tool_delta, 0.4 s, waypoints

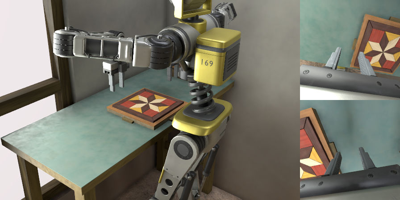R 123 688 1648, 0 100 0, 62 0 79, 46. L -134 609 1347, 0 100 0, 62 0 79, 46. Base. Camera 782, 0 45 89, 100 -1 0

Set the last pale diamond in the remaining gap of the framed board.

done
